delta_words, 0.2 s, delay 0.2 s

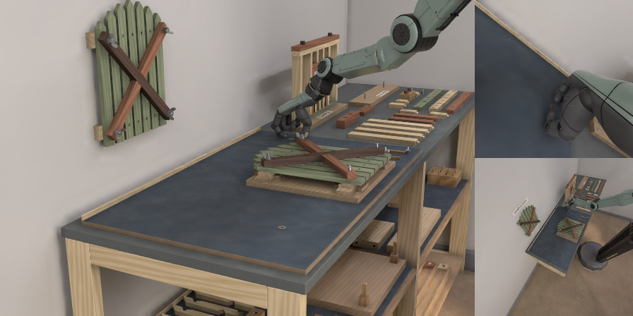R 163 571 2039, 0 100 0, -87 0 49, 12, tips 22 34 129, 23 78 130, 8 52 90, -14 49 79. Base. Camera 580, -1 29 96, 100 2 0

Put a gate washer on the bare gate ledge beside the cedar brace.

R down 1 near 1 tipaway 0 close 7t500505500i500496500m500500500r500500500 B500500500
